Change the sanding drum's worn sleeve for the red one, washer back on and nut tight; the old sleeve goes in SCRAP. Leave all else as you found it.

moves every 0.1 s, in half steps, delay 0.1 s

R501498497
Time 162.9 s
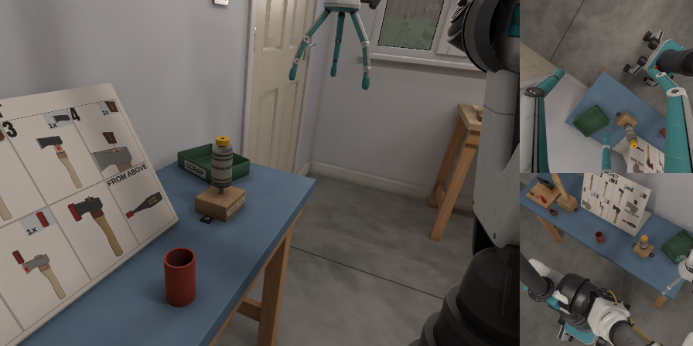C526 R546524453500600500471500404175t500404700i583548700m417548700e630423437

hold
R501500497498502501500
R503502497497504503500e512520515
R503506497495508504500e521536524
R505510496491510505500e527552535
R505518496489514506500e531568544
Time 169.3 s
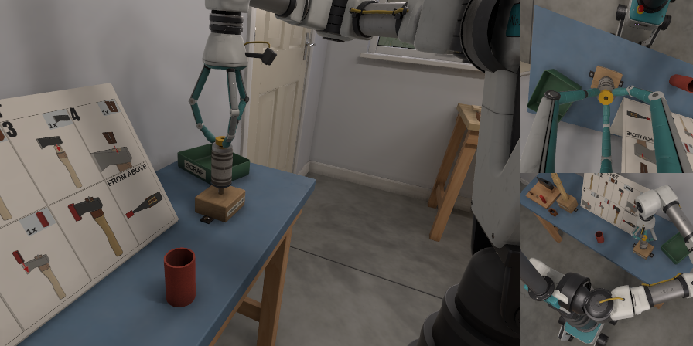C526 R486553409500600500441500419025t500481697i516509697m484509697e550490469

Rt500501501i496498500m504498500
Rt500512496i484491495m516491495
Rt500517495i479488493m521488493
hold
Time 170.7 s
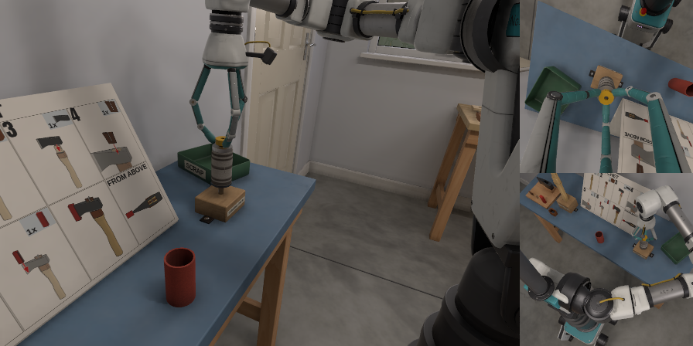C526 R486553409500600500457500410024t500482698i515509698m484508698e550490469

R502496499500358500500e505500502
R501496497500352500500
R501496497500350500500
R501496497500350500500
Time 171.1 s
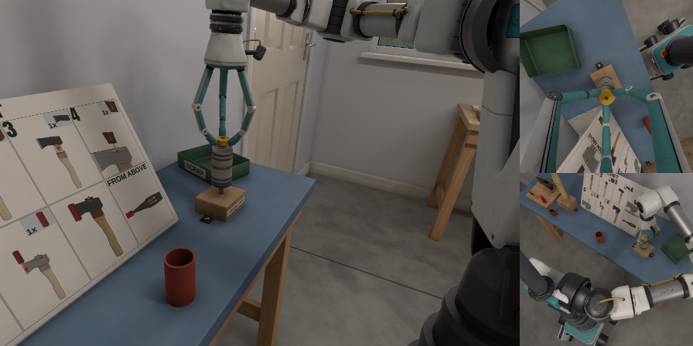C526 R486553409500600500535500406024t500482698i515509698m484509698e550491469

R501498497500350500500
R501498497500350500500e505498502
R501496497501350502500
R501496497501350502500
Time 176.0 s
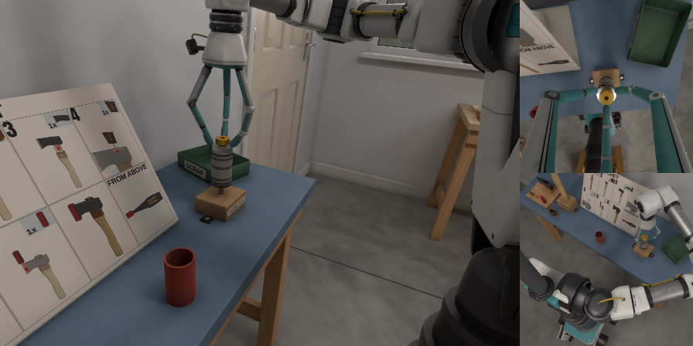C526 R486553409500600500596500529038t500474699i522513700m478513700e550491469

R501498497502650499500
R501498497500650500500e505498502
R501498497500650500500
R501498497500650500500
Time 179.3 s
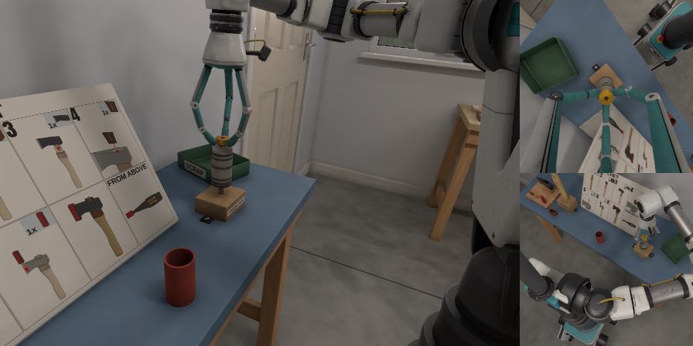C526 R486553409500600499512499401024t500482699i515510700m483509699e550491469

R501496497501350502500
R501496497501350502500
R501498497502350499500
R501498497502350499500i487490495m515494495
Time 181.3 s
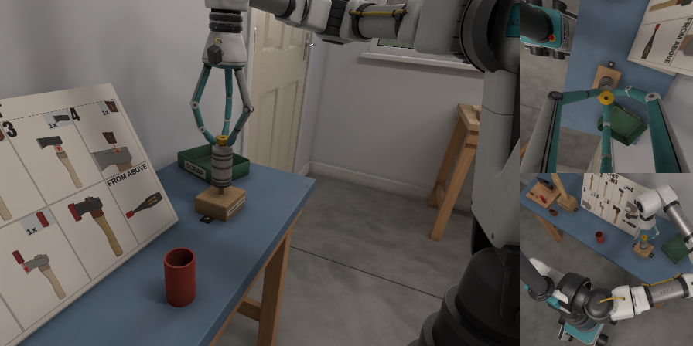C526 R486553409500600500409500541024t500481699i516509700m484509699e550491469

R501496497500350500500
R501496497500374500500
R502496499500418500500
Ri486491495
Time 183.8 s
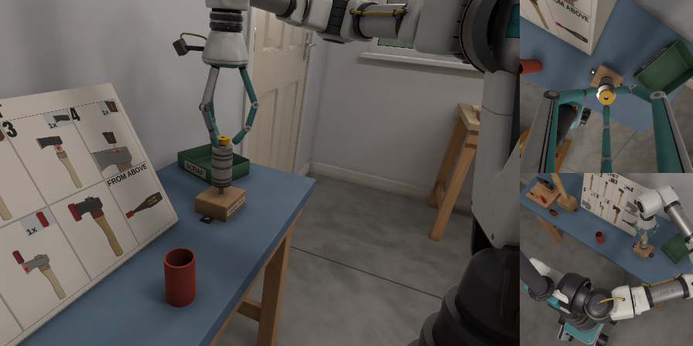C526 R486553409500600499553500585039t500475699i523513699m478513700e550491469

R501496497502648499500
R501496497500648500500
R501498497500650500500
R501498497500650500500e505498502
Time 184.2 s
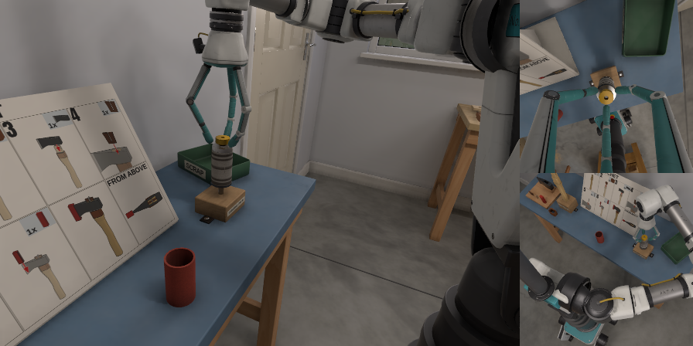C526 R486553409500600500600500509039t500475699i523513699m478513700e550491469

R501498497500650500500
R501498497500650500500
R503498497500650500500
R501498497500650500500
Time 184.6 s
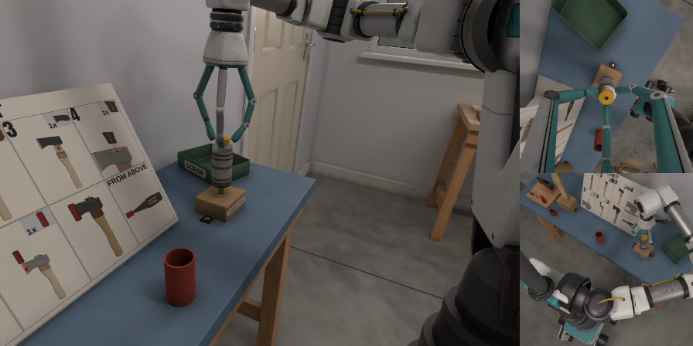C526 R486553409500600500574500432039t500475699i523513699m478513700e550491469

R501498497500650500500e505496502
R501498497500650500500
R501498497500650500500
R501498497499650498500
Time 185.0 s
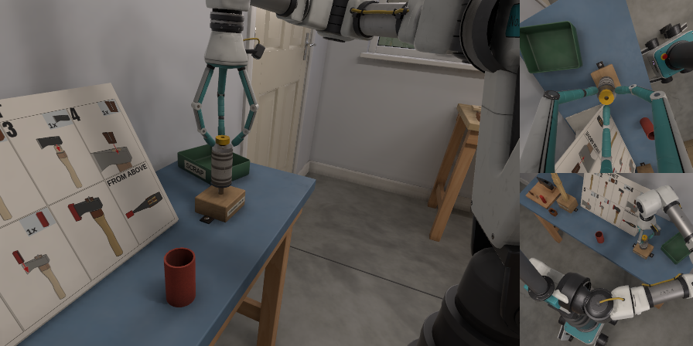C526 R486553409500600500510500401039t500475699i523513699m478513700e550490469

R501496497500642500500
R501496497500604500500
R501496497500558500500
R501498497
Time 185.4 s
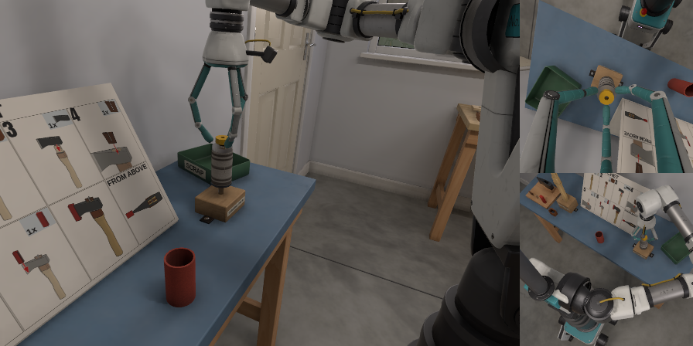C526 R486553409500600500440500420039t500475699i523513699m478513700e550490469

hold
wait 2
Rt500504500i496498500m504497500
hold
Rt500504500m504497500
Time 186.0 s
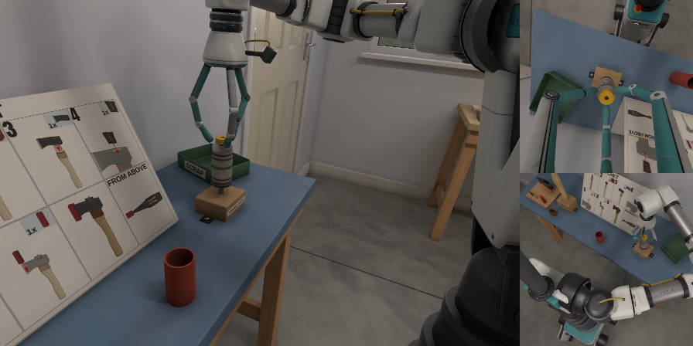C526 R486553409500600500438500421034t500477699i521512699m480512700e550491469

Rt500504500i496498500m504498500
Rt500504500m505498500
Rt500504501i497498501m501500500
Rt500501500i498499500m503498499
Rt500505498i493496497m508495497
Rt500509496i488493495m514492495
Rt500507497i491495496m511494496
R501498497500476500500t500506498i491495497
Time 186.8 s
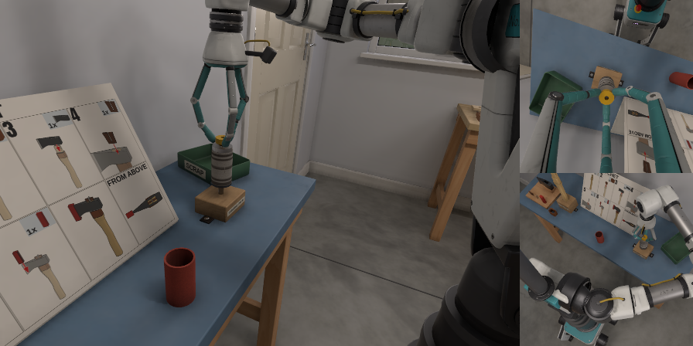C526 R486553409500600500438500421024t500482699i517510699m484509699e550491469

R501498497500432500500e505496502
R501498497500388500500
R501496497500362500500
R501496497500354500500
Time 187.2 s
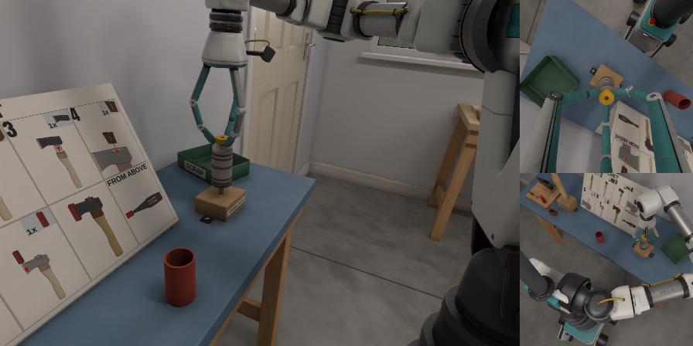C526 R486553409500600500481500402025t500482699i516510699m483509699e550490469

R501496497500350500500
R501498497501350502500e504500501
R503498497501350502500
R503496497501350502500t500507498i491493497m512495496
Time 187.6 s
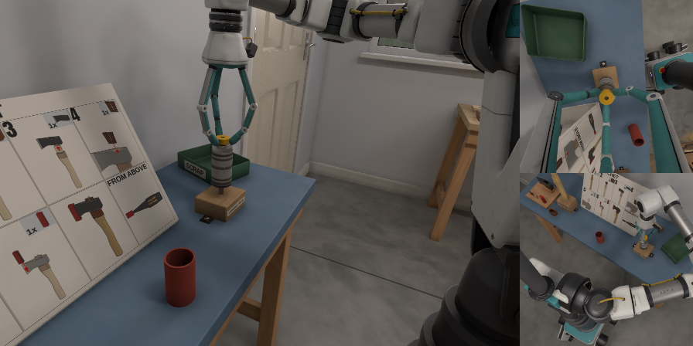C526 R486553409500600500560500420025t500482699i516510699m483509699e550490469

R503496497500350500500t500508498i490492497m513494496
R501496497500348500500m513495496
R501498497500348500500t500507498i492494497m512496496e503500501
R501498497501350502500
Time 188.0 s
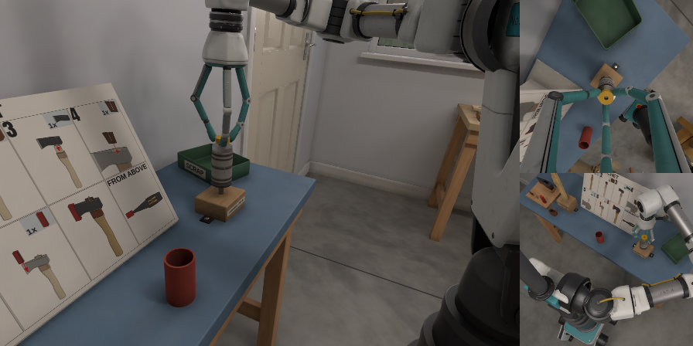C526 R486553409500600499600500490024t500481699i516509699m484509699e550491469

R501496497501350502500
R501496497501350502500m510496497
R501496497500350500500
R501498497500350500500e505500502
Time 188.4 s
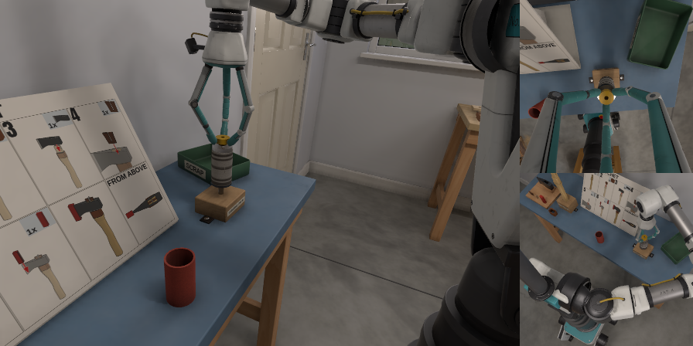C526 R486553409500600500574500567024t500481699i516509699m484509699e550491469

R501498497500350500500
R501496497500350500500
R501496497500348500500
R501496497500348500500i490494496m511494496
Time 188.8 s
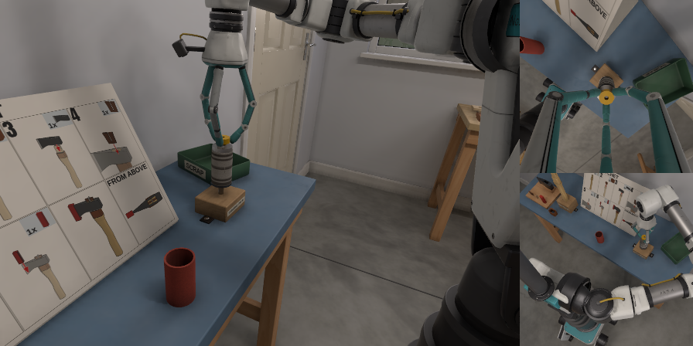C526 R486553409500600500501500600024t500481699i517509699m484509699e550491469

R501496497501348502500i492494497m510495497e508500504
R501496497501350502500
R501496497500350500500
R501498497500350500500
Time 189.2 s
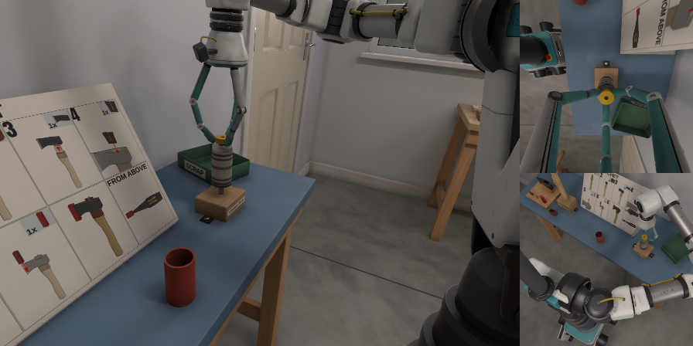C526 R486553409500600500426500567025t500481699i516509699m484509699e550491469

R501498497500350500500
R501496497500350500500e505500502
R501496497500350500500
R501496497500374500500i490493496m512495496
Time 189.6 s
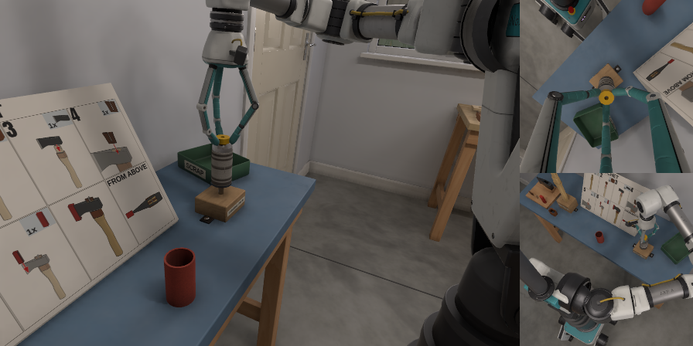C526 R486552409500600500400500491025t500481699i516509699m484509699e550491469

R501498497500418500500i492494497m510496497
hold
hold
hold
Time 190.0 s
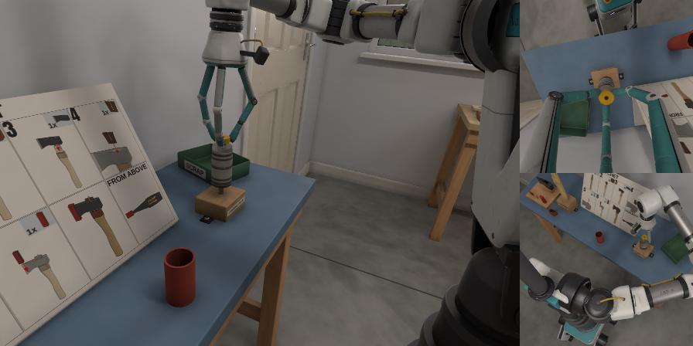C526 R486553409500600500410500457025t500481699i516509699m484509699e550492469

hold
R501496497500502500500t500505499i494496498m508497498
R501496497500512500500t500502499i498499499m503499499
R501496497500552500500t500499500i501500500m499500500
R501498497500594500500t500499500i501501500m499501500
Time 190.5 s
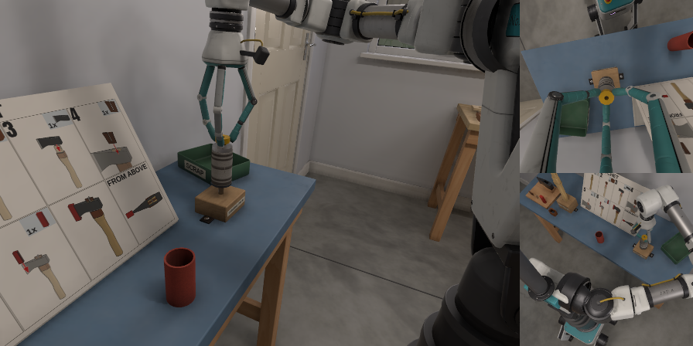C526 R486552409500600500409500460026t500481699i517510699m483510700e550492469

R501498497500628500500t500498500i501501500m498501500e502496499
R501498497500642500500t500498500i501502500m498501500
R501498497500648500500t500496500i503502500m497501500
R501496497500650500500i503502500m496502500
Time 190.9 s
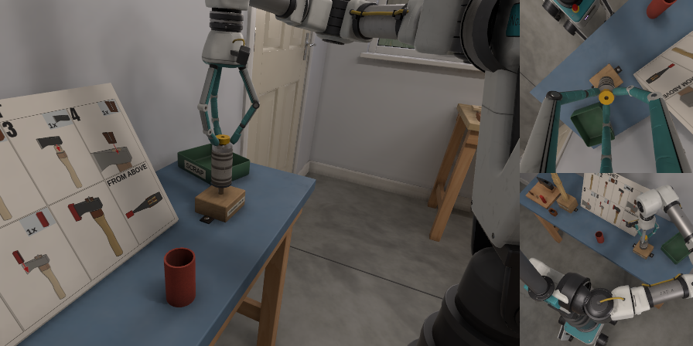C526 R486553409500600500403500525031t500478699i519511699m481511700e550491469

R501498497500650500500t500497500
R501498497500650500500e505496502
R501498497500650500500
R501496497500650500500i501500501
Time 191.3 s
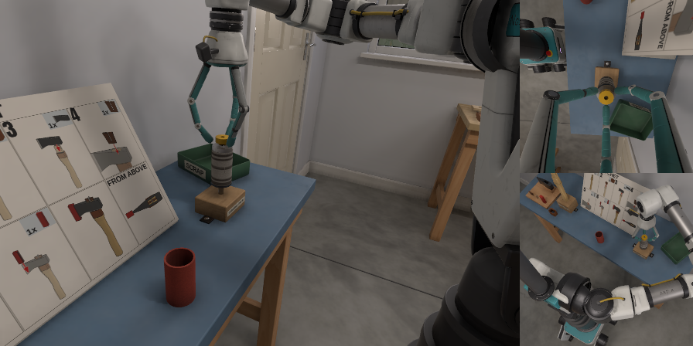C526 R486553409500600500453500588038t500475699i522513699m478513700e550491469

R501496497500650500500t500500501
R503498497500650500500i501500500
R503498497500650500500e502498499
R501498497500648500500
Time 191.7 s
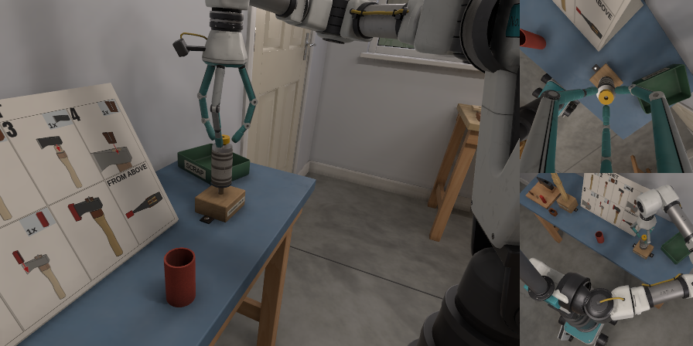C526 R486552409500600500534500594039t500474700i522513700m478513700e550491469

R501496497500648500500
R501498497500650500500
R501498497500650500500
R501498497500650500500e505496502
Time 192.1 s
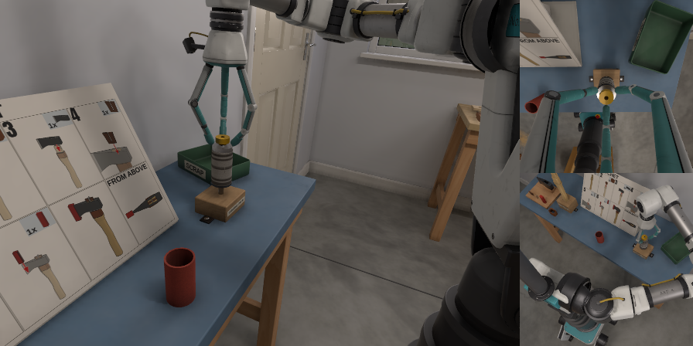C526 R486552409500600500592500539039t500474700i523513699m478513700e550491469

R501498497500650500500
R501496497500650500500
R503498497499650498500
R501498497499650498500
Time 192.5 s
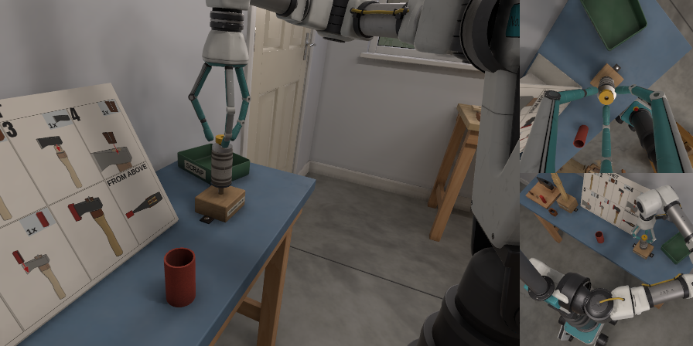C526 R486552409499600500591500458039t500474700i523513699m478513700e550490469

R501498497499648498500e503498501
R501498497500648500500
R501498497502650499500
R501498497500650500500
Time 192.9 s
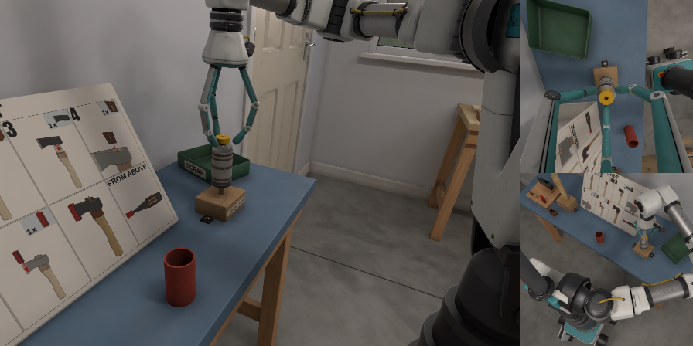C526 R486553409500600500531500405039t500474700i523513699m478513700e550490469

R501496497500650500500
R501496497500642500500e508496504
R501496497500604500500
R501498497
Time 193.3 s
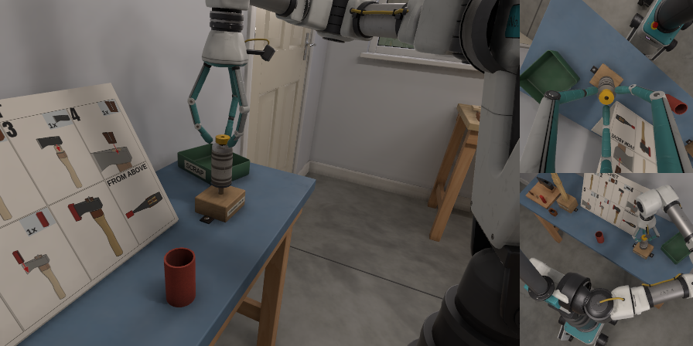C526 R486552409500600500452500412039t500474700i523513699m478513700e550490469

R501498497500522500500
hold
hold
hold
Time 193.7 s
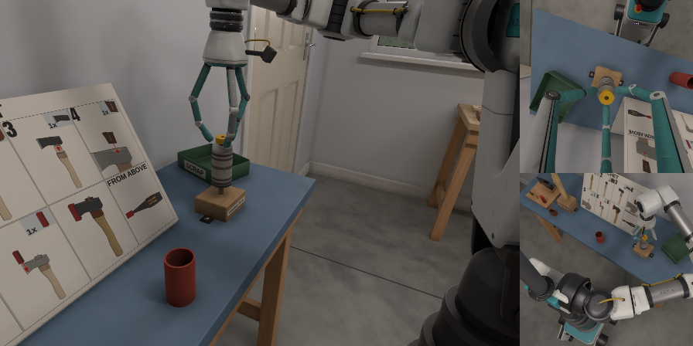C526 R486552409500600500438500421039t500474700i523513699m478513700e550489469

Rt500506500i496498500m505497500
hold
Rt500506500i496498500
Rt500506500i496498500m505497500
Rt500502500i496498500m505497500
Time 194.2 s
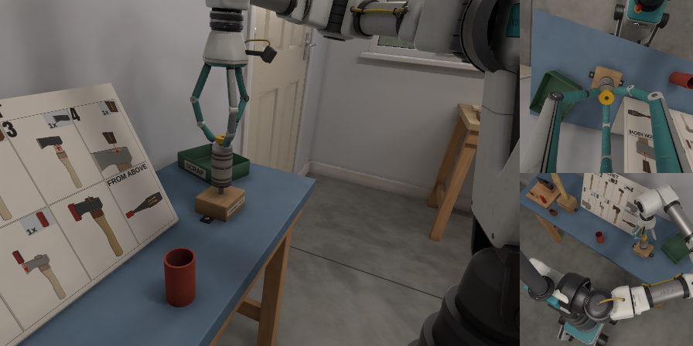C526 R486552409500600500438500421027t500481700i518510700m483510700e550489469

Ri496498500m501500499
Rt500506498i496498499m505497498
Rt500510497i491495497m510494496
Rt500511496m511493496
Rt500510497i491495496
R501498496500476500500
R501496496500432500500
R501496496500388500500
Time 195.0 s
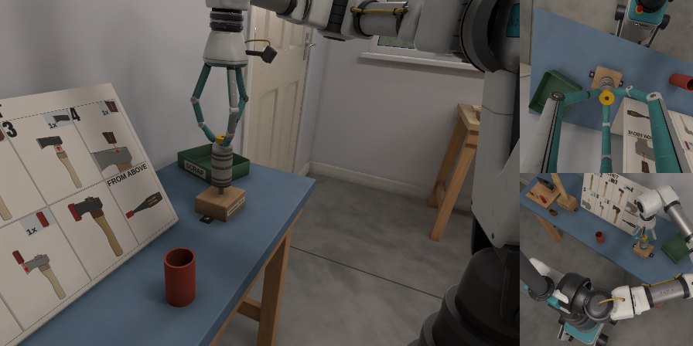C526 R486553409500600500448500415024t500482700i516510699m483509699e550490469

R501496496500362500500i491493497m512494496
R501496496500354500500t500511497i490492497m514494496
R501496496500350500500t500512496i489491496m515493495e503500501
R501496496500350500500t500513496i488491496m516493495
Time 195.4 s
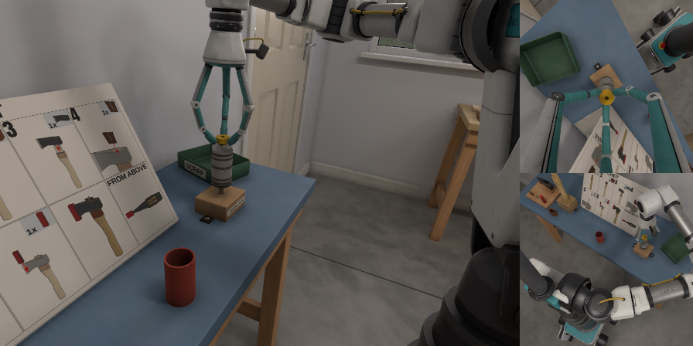C526 R486552409500600500522500402024t500482700i516510699m483509699e550491469

R502496495501350502500
R503496497501350502500
R503496497500350500500m514492495
R503496497500350500500e505500502
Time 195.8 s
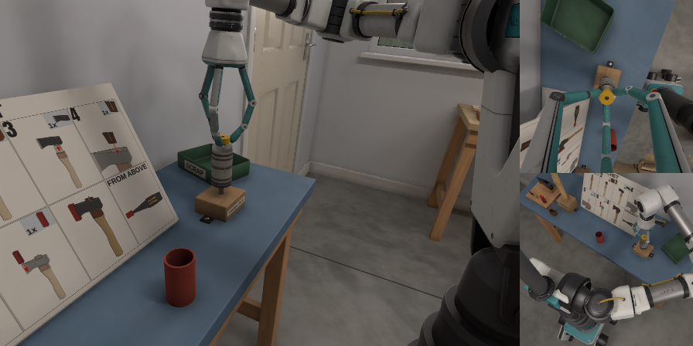C526 R486552409500600500587500451024t500482700i516509699m484509699e550491469

R503496497500350500500
R503496497500348500500
R503496497500348500500t500511497i490493496m513494496
R503498497500350500500t500512496i488492495m514493495e505500502
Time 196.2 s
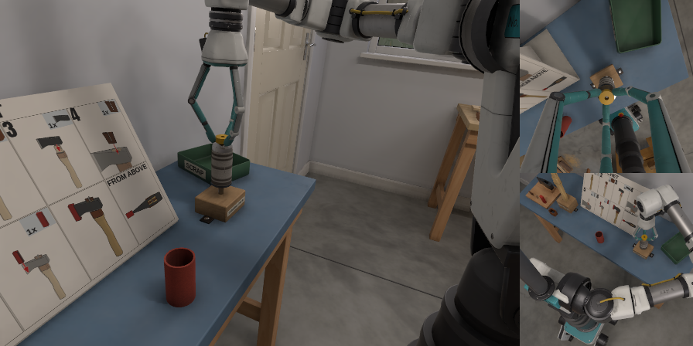C526 R486552409500600500595500531024t500482700i516510699m484509699e550491469

R503496497501350502500i487491495m515493495
R502496499501350502500
R502496499500350500500
R502496499500350500500t500509498i492494497m510495497
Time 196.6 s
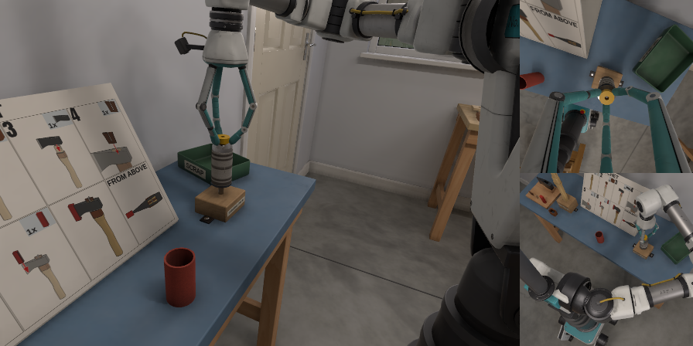C526 R486552409500600500541500591024t500482699i516509699m484509699e550491469

R502496499500350500500t500510497i490493496m512494496e504500501
R502496499500350500500t500511497i489492496m513493496
R501496497500350500500t500509498i492494497m510495497
R501498497500350500500t500511497i490493496m511494496
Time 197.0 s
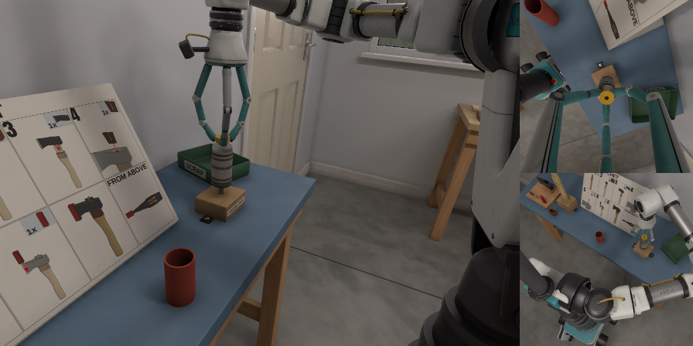C526 R486552409500600500460500592024t500482700i517509699m484509699e550491469

R501496497500348500500i488492496m513493496
R501496497501348502500i490493496m512494496e505500502
R501496497501348502500t500510497m511494496
R501496497500350500500
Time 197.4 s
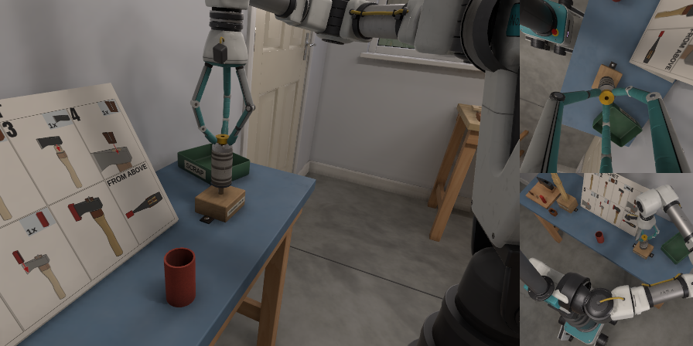C526 R486552409500600500405500532024t500482700i517509699m484509700e550491469

R499496498500350500500t500509498i492493497m510495497
R499496498500374500500t500510497i490492496m512494496
R501496497500418500500t500509497i492493497m511495496
Rm510495497
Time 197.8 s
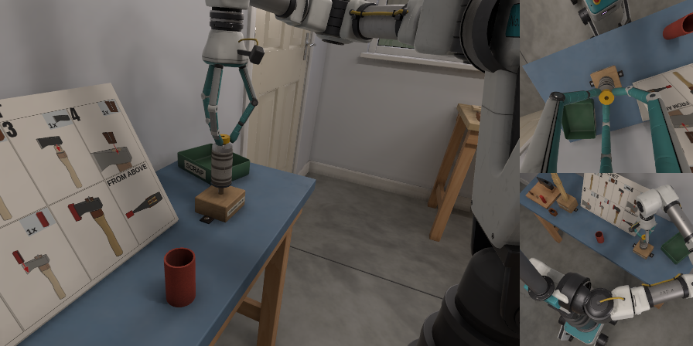C526 R486552409500600500408500462024t500482700i517509699m484509700e550492469

Ri491494497
hold
hold
R501498496500504500500t500507498i494495497m508496497
R501498496500512500500t500502499i498498499m503498499
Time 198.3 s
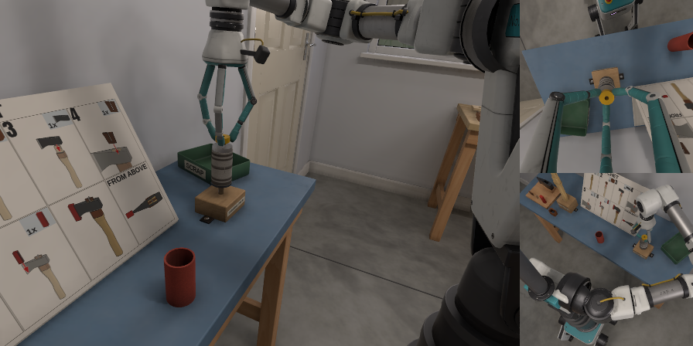C526 R486552409500600500410500457025t500482700i517509699m483509700e550492469

R501498497500550500500t500499500i501500500m499500500e505494502
R501496497500592500500t500499500i501501500m499501500
R501496497500626500500t500499500i502502500m498501500
R501496497500640500500t500498500i502502500m498501500
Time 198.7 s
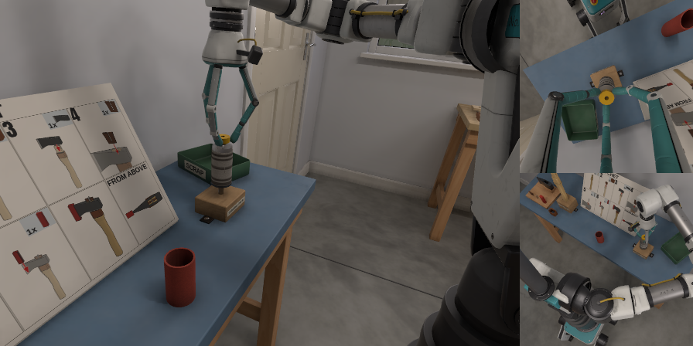C526 R486552409500600500400500495029t500480700i519510699m482511700e550491469

R501498497500644500500t500494500i504503500m496502500
R501498497500646500500i503502500m496502500e504498501
R501498497500646500500
R501498497500646500500m499501500
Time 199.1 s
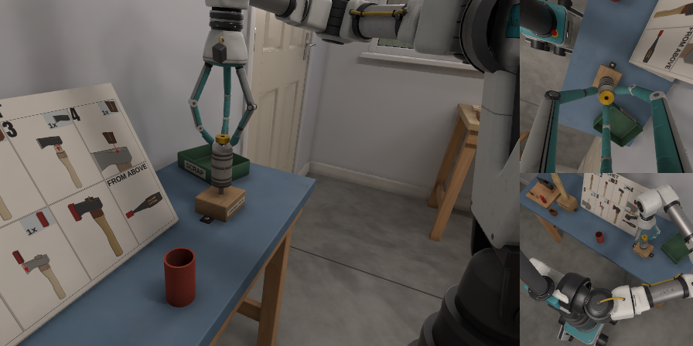C526 R486552409500600500427500568039t500474700i522513699m477513700e550491469

R501498497500646500500
R501498497500646500500
R501496497500646500500e505496502
R501496497500646500500
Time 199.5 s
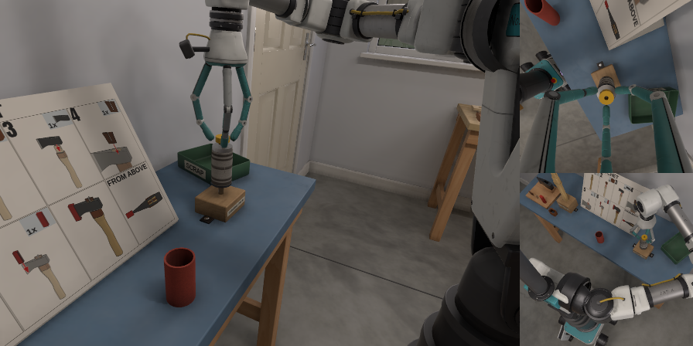C526 R486552409500600499499501600039t500474700i522513699m477513700e550491469

R501498497502646499500
R501498497502646499500
R501498497502646499500
R501498497500646500500e508498504
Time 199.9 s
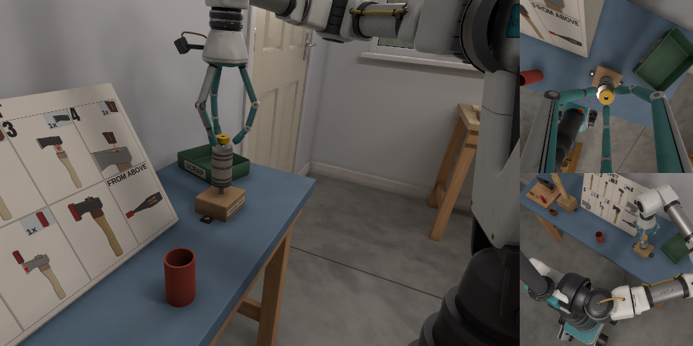C526 R486552409500600500572500570039t500474700i522513699m477513700e550491469

R501498497500646500500
R501498497500640500500
R501498497500602500500
R501498497500558500500
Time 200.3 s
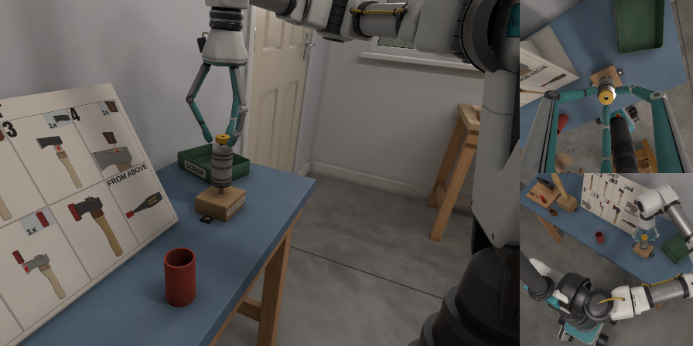C526 R486552409500600500600500501039t500474700i522513699m477513700e550490469

hold
hold
hold
hold
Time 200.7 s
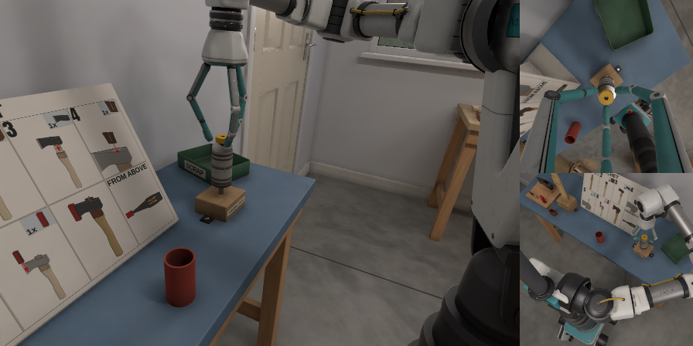C526 R486552409500600500600500492039t500474700i522513699m477513700e550490469

Rt500506500i496498501m505497500
hold
Rt500506500i496498500m505497500
Rt500506500i495497500m505497500
Rt500506500i495497500m505497500
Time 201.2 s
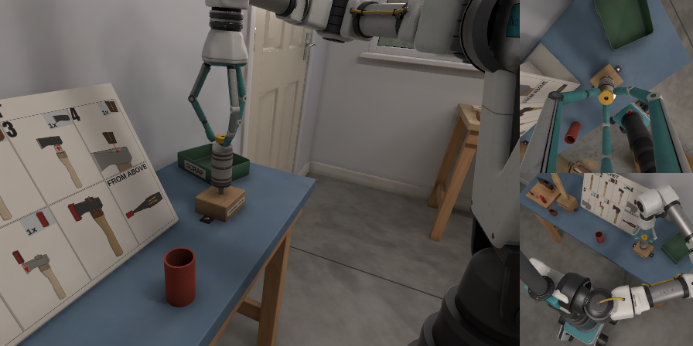C526 R486552409500600500600500492028t500480700i518511700m482510700e550491469

Rt500500499i495497500m501499500
R503498497t500505498i495497498m506496498
Rt500510496i490494495m511493495
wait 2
R501496497500478500500i490495497
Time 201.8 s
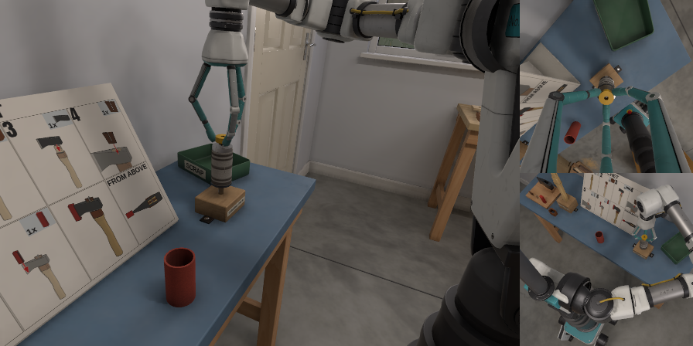C526 R486552409500600500600500492024t500482699i516509699m484509699e550491469

R501496497500438500500
R501496497500400500500t500509498
R503496497501376502500e504498501
R503496497501368502500
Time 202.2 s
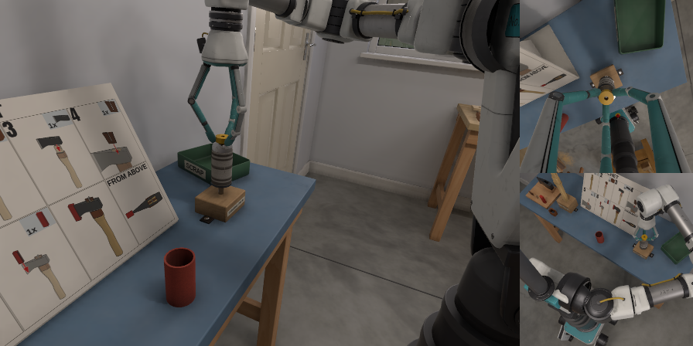C526 R486552409500600500594500534024t500482699i516510699m483509699e550491469

R503496497501366502500i491493497m511495497
R503496497500366500500
R501496497500366500500
R501496497500364500500
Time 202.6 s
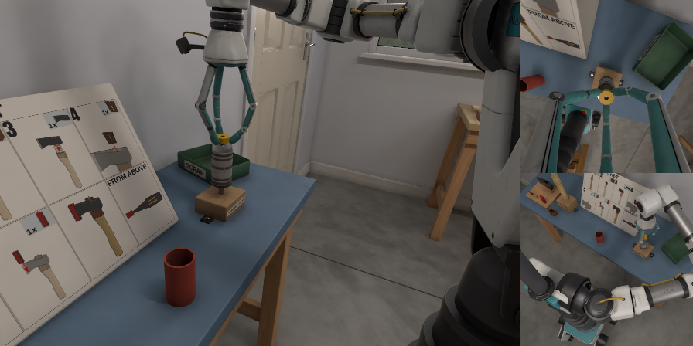C526 R486552409500600500546500589024t500482700i517509699m484509700e550491469

R501496497500364500500e503498501
R501496497501364502500
R501496497501366502500
R501496497500366500500
